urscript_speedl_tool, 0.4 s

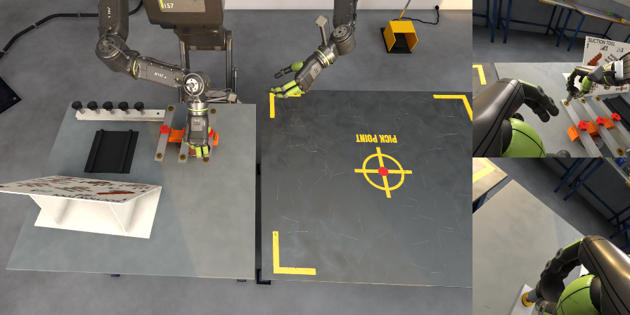R -126 809 443, -2 100 -5, -7 -5 -100, 21, tips 15 29 124, 24 64 126, 6 64 124, -11 43 56, -22 42 51. L 111 672 603, -80 57 17, 21 0 98, 44, tips 15 -17 124, 24 -76 125, 7 -76 125, -10 -40 66, -21 -39 60. Base. Camera 965, -2 89 45, 100 3 0

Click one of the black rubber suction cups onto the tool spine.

speedl(in_tool([-0.003, 0.003, 0.019, 0.00, 0.00, 0.00]), a=5) # right
rq_move(240) # right
set_thumb([0.000, 0.000, 0.000]) # right
set_index([0.000, 0.000, 0.000]) # right
set_middle([0.000, 0.000, 0.000]) # right
set_ring([0.000, 0.000, 0.000]) # right
set_little([0.000, 0.000, 0.000]) # right
speedl(in_tool([0.000, 0.000, 0.000, 0.00, 0.00, 0.00]), a=5) # left
rq_move(138) # left
set_thumb([0.000, 0.000, 0.000]) # left
set_index([0.000, 0.000, 0.000]) # left
set_middle([0.000, 0.000, 0.000]) # left
set_ring([0.000, 0.000, 0.000]) # left
set_little([0.000, 0.000, 0.000]) # left
set_base([0.000, 0.000, 0.000])
